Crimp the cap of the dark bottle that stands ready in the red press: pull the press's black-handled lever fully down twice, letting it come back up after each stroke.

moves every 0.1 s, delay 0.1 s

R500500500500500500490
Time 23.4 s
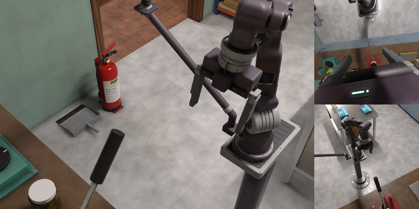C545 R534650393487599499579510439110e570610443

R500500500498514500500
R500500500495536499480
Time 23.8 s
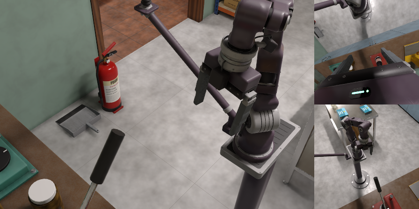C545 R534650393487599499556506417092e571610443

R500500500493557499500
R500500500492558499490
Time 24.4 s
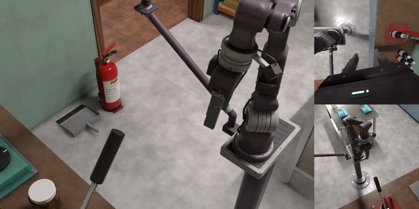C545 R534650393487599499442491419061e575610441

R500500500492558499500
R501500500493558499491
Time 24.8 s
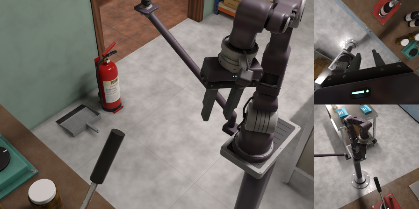C545 R534650393487599499402487488042e576610440

R494495496490545501500
R486488490488524504490
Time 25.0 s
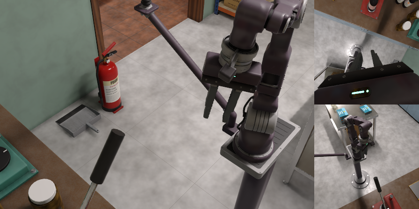C545 R534650392486599498405487527032e577609439

R480483485487509507500
R478481483487504509490
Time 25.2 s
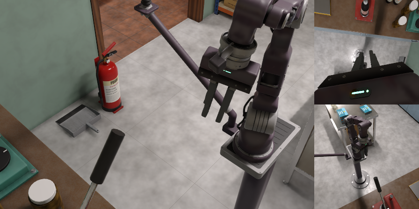C545 R530647390482598492409487540022e577609439

R477480483486503510500
R476479483486503509500
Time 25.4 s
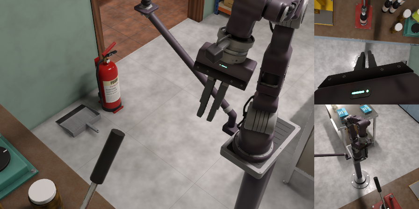C545 R526643386475596484412485544012e577610439

R475477483486504509500
R475477482486504509500
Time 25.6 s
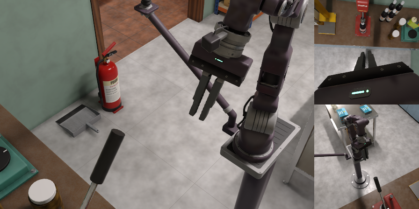C545 R521639383470592475414484548012e577610440

R475476481485504508500
R474475481485504508500
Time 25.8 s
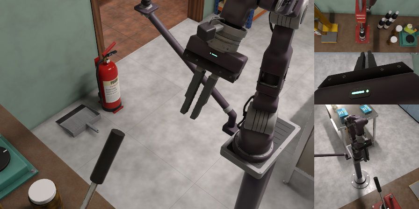C545 R516634379464587468416484552012e577609439

R472474481485504508500
R472474480485504508500
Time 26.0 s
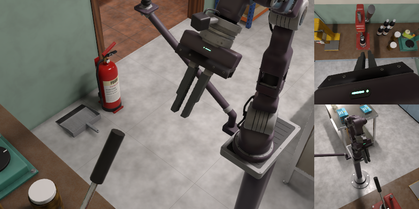C545 R510629375458582460418486556012e577609438

R470472479484504507500
R470471477484504506500
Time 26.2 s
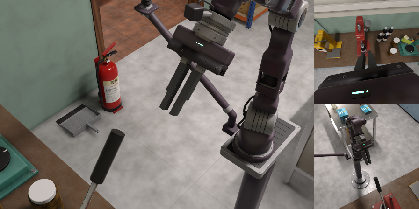C545 R505624371453575453420488559012e576609436

R467470476484504505500
R465469474484504505500
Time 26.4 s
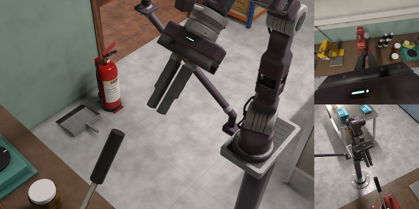C545 R499618367450568447423492563012e574609432

R469474477487504503500
R478482483492503502500
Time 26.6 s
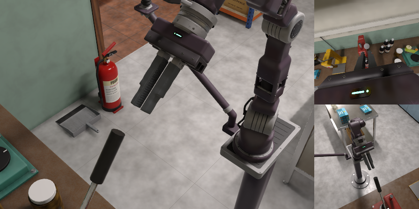C545 R492612361446561441425497566012e571610427

R488491491496502501500
R495496496
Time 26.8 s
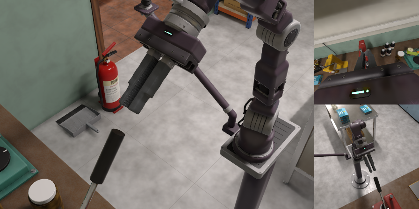C545 R488609359445558440426499567012e567611421

hold
hold
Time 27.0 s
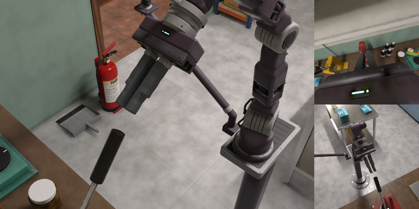C545 R487608358445558440426500568012e566611419

hold
R488505484
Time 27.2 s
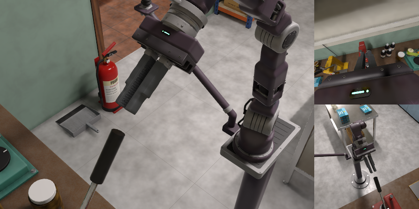C545 R487608358444557440426500568012e566611420

R476510469
R475518468500501500500
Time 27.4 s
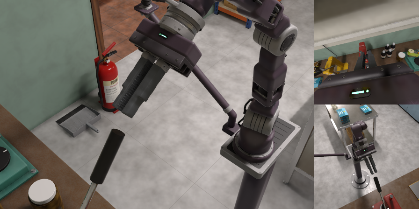C545 R484610354445558440426500568012e565611418

R483520480
R496520495500500499500
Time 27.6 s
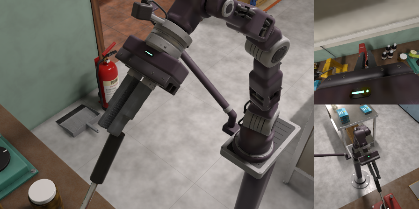C545 R480613348444558440427500568012e560614411

R505521507502500498500
R516527518504500496500
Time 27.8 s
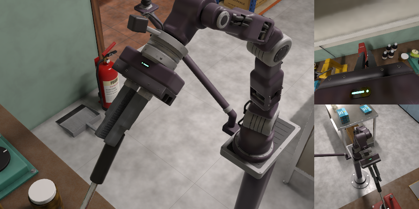C545 R479617348445558440427500568012e561613411

R522535523506500494500
R525542525507500493500
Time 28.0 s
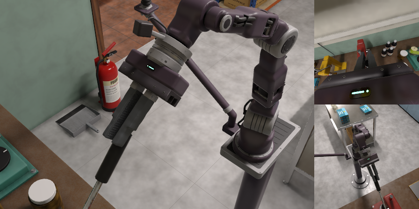C545 R483623352446561442427500568012e565612416

R524545524508500492500
R520547520508500492500
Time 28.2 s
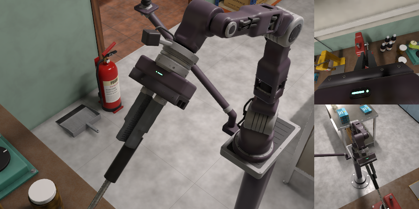C545 R487631357449566445427500568012e569610424

R516546515508500492500
R512541510507500493500
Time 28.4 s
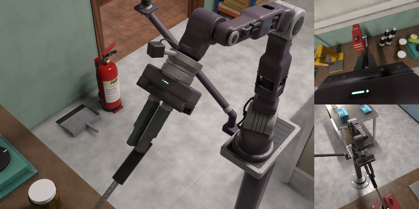C545 R491640361452571449427500568012e572609429

R509535507506500494500
R506530504505500494500
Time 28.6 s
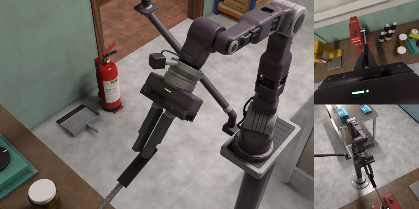C545 R493647363454574451427500568013e573609431

R504525502505499495500
R503521501504499496500
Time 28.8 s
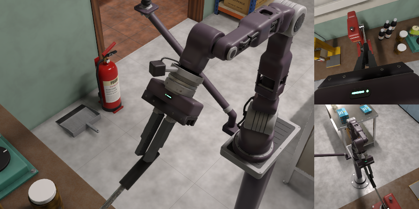C545 R494651364456577453427500568013e573609432

R502518500503500496500
R501514499
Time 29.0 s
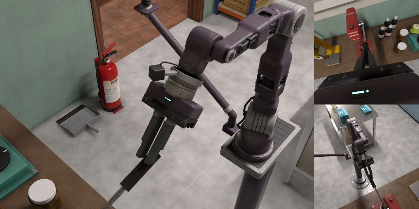C545 R494653365457578454426499568013e573609431

hold
hold
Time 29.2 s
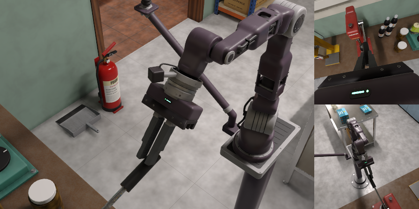C545 R494654365458578455427500568013e573609431

R499500497500500500500
R498487495498500501500
R494472491496500503500
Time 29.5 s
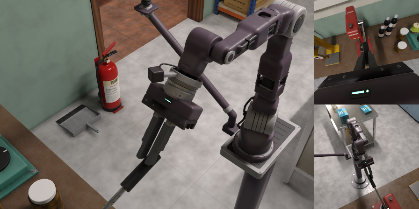C545 R494653364457578454427500568013e573609431

R491461488494500505500
R487455484493500506500
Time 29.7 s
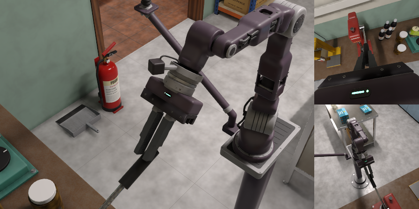C545 R493647363455575452427500568013e573609431

R483453480492500507500
R478453475492500507500
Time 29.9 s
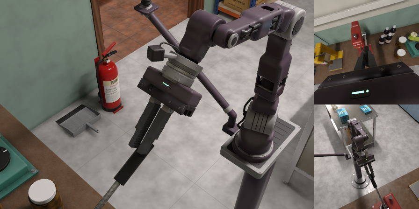C545 R490638360452571449427500568012e572609428

R475455472492500507500
R475462472493499507500
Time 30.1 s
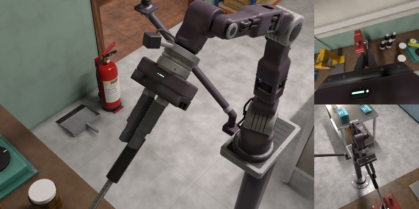C545 R486629356448566445427500568012e569610422

R479472476494499506500e477511468
R486483484
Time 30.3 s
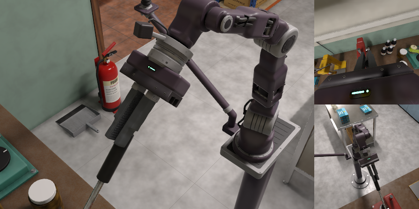C545 R481621350446561442427500568012e564612415

hold
R504505505500500499500
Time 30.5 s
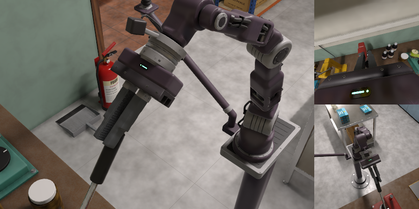C545 R478617346445558440426500568012e560614410

R514516515502500498500
R522528524504500496500
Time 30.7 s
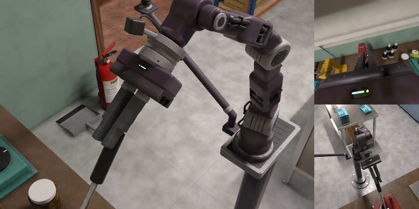C545 R478618347445559440426500568012e560614410

R526538527507500493500
R526544527508500492500
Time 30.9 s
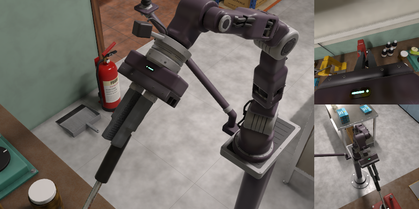C545 R482623351446561442427500568012e566611417

R523547524509500492500
R518546518508500492500
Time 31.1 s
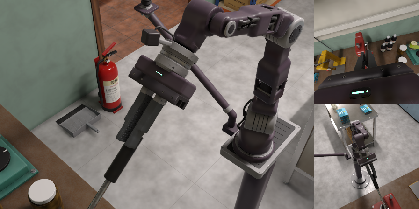C545 R487631357449566445427500568012e570610425

R514543513508500492500
R510537508506500493500
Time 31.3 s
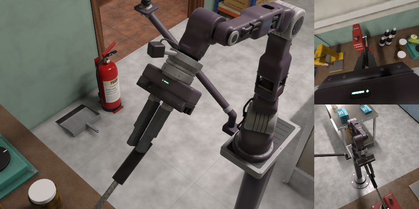C545 R491640361452571448426500568012e572609430

R507533505505500494500
R505528503505500495500
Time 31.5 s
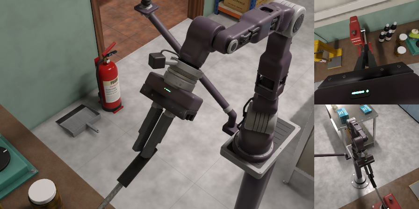C545 R493647363455575451426500568012e573609432

R504524501504500496500
R502519500503500496500
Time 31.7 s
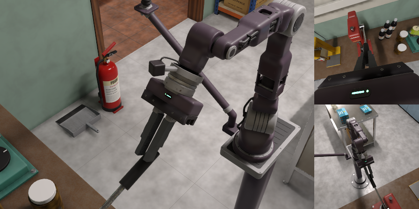C545 R494651364456577453427500568013e573609432

R501516499
R501513499
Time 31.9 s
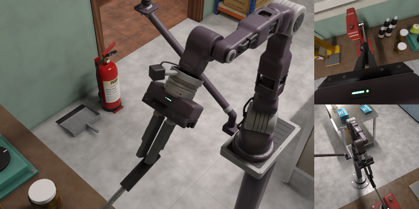C545 R494653365457578454427500568013e573609432

R500511498502500498500
R500510498
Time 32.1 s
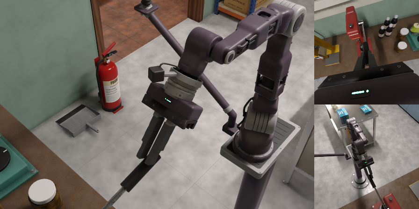C545 R494654365458578454426500568013e573609432

hold
hold
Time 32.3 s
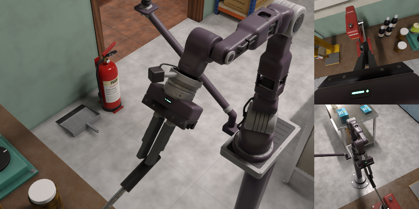C545 R494654365458578455426499568013e573609431

R499499497500500499500
R497487495498500501500
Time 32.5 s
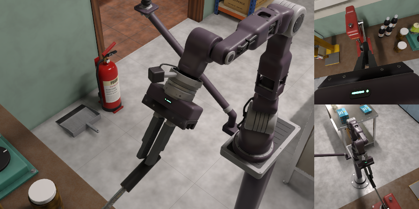C545 R494654365458578455426499568013e573609431

R494472491496500503500
R491461488494500505500
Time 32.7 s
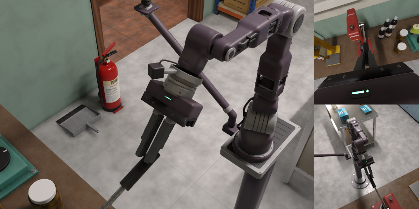C545 R494650364456577453426499568013e573609431

R487455484492500506500
R483454480492500507500
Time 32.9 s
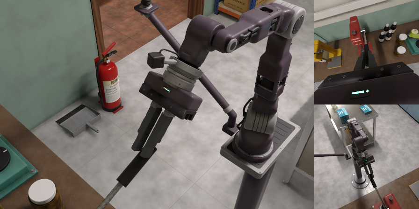C545 R492642362454573451427499568013e572609430

R478453475492500507500
R475455471492500508500
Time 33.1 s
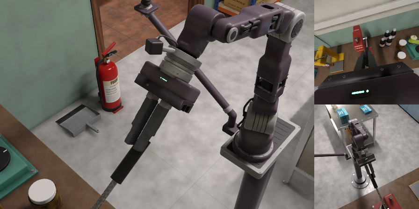C545 R488633358450568447427500568012e571610426

R476462473493500507500
R481467478494500505500
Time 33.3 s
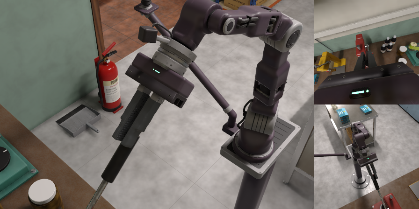C545 R484624353447563443427500568012e567611418

R493470492
R508472508498500502538
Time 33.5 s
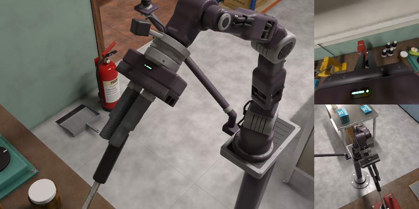C545 R479618348445559441427500568012e562613411

R519479521
R525490527500500500540
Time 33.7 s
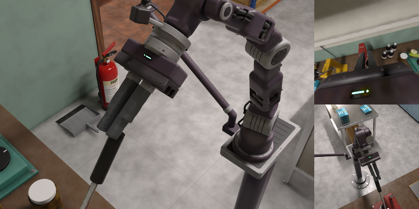C545 R481612349444558441427500568012e560614410

R529500532505499495540
R531507533511499489540
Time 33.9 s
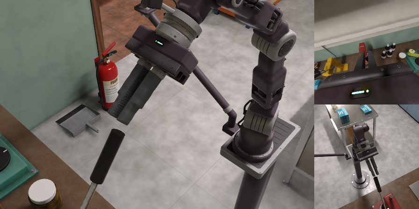C545 R485610355444557440427500568012e565612416

R531514532514500486540
R527518528514500487540
